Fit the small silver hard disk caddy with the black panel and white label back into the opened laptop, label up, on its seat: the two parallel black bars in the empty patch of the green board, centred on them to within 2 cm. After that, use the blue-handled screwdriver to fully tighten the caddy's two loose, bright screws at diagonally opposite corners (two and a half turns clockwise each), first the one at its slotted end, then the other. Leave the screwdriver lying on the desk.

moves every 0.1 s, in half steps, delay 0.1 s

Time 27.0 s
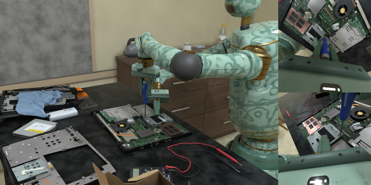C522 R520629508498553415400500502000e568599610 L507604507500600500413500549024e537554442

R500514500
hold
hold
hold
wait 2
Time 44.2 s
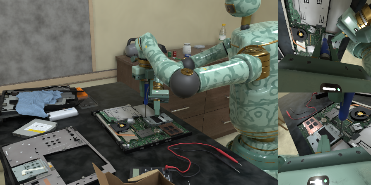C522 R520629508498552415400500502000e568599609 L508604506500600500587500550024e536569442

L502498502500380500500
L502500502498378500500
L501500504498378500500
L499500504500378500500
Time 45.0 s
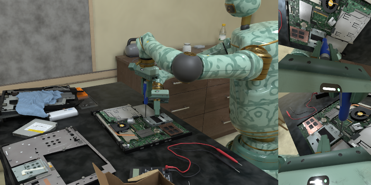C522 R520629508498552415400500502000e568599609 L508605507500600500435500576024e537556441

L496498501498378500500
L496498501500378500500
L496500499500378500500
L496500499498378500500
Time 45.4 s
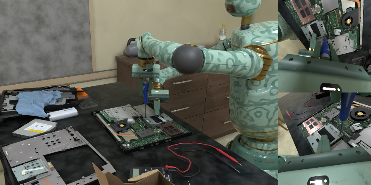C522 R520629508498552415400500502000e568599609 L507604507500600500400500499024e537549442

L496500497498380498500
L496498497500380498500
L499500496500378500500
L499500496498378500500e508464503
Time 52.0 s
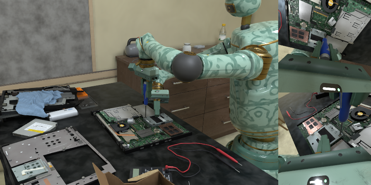C522 R520629508498552415400500502000e569599609 L508605507500600500444500583024e537555441

hold
L500502500
L500504500
L500506500
L500510500500504500500
L500510498500524500500
L500510498500550500500
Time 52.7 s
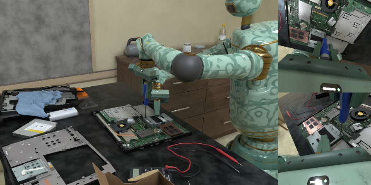C522 R521629508498552415400499502000e569599609 L508605507500600500447500585024e537556441

L501510496502576500500
L501510496502596500500
L499510496502606500500
L499510496500608500500
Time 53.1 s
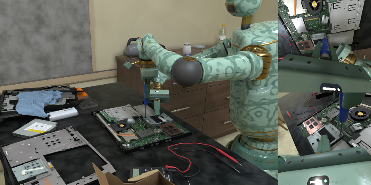C522 R521629508498552415400499502000e569599609 L508605506500600500501500600024e537559441

L499510496500610500500
L497510495502608500500
L496510497502608500500
L496508497502600500500
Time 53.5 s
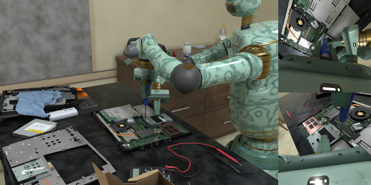C522 R521629508498552415400499502000e569599609 L508606506500600500570500571024e537565441

L498500500
L500494500500510500500
L500492500500492500500
hold
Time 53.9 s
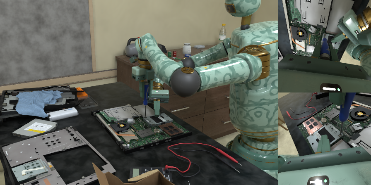C522 R520629508498552415400500502000e569599609 L507605505500600500589500546024e537567441

hold
hold
L504500501500454500500
L506500503498408500500
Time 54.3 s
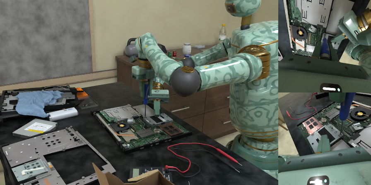C522 R520629508498552415400500502000e569599609 L507605505500600500587500549024e537567441

L504498503498388500500
L502498502500388500500
L502500502500386500500
L501500504500386498500
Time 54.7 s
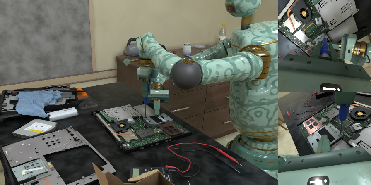C522 R520629508498552415400500502000e569599609 L508604506499600500526500597024e537561441

L499500506498386498500
L499500504498386498500
L499498504498386500500
L498498502500386500500
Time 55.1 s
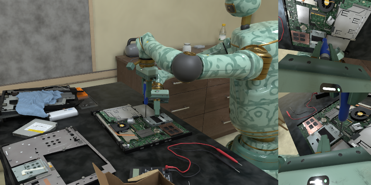C522 R520629508498552415400500502000e569599609 L508605507500600500446500584024e537555441

L498500502500386500500e504468503
L498500502498386500500
L496498501498384500500
L496498499500386500500
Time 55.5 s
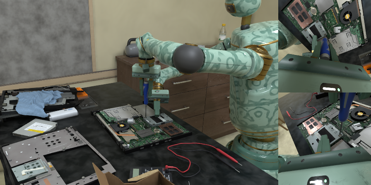C522 R521629508498552415400500502000e569599609 L508604507500600500402500517024e538549442

L496500497500386500500
L496500497498394498500
L498500500500432498500
L500500500500472500500
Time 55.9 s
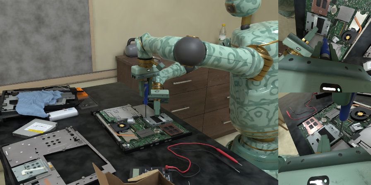C522 R520629508498552415400500502000e569599609 L507604507500600500417500444024e538544443

hold
hold
L498500502
hold
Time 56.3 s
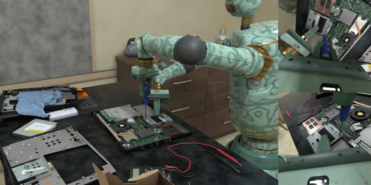C522 R520629508498552415400500502000e569599609 L507605507500600500421500439024e539543443

L498502502
hold
L500502500
hold
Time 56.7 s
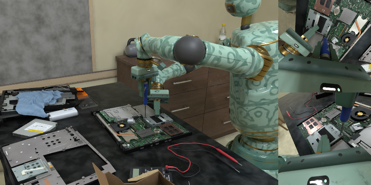C522 R520629508498552415400500502000e569599609 L506605507500600500420500439024e538543443

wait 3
L500500498
L500502498
L500504500
L500506500
L500510500500504500500
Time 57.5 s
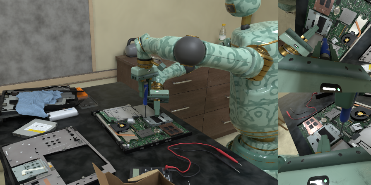C522 R521629508498552415400500502000e569599609 L506605507500600500420500440024e538543443

L502510500500520500500
L502510500500536500500
L502510500502546498500
L502510498502550498500
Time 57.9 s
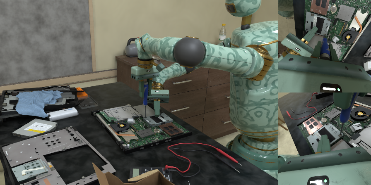C522 R521629508498552415400499502000e569599609 L507605507500600499411499454024e538544443

L502510498502566500500
L504510499500580500500
L502510500500558498500e498512498
hold
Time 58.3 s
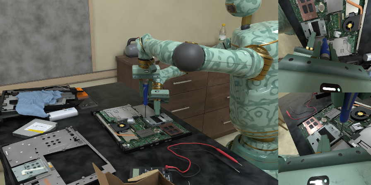C522 R521629508498552415400500502000e569599609 L507605507499600500400499500024e538548442

hold
hold
L504510499500542500500
L504508499502584500500
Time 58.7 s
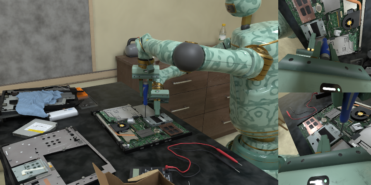C522 R521629508498552415400499502000e569599609 L507605508500600500400500507024e538548442

L505508497502604498500
L505510497500606498500
L505508497500604498500
L503508496500598498500
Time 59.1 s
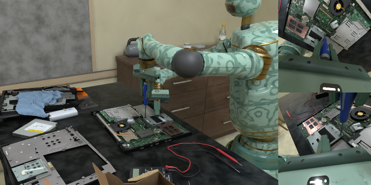C522 R521629508498552415400499502000e569599609 L508605507499600500430499572024e537553441

L501510496500564498500
hold
hold
hold
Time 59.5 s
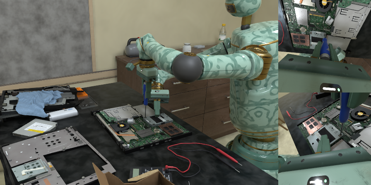C522 R521629508498552415400499502000e569599609 L508605507499600500461500592024e537556441

L500500498500492498500
L500492498500484500500
L500490500500486500500
hold
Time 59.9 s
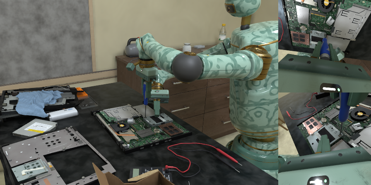C522 R520629508498552415400500502000e568599609 L508605507500600500455500589024e537555441

hold
hold
L505488495500494500500
L508478489500484500500
L513478480500464500500
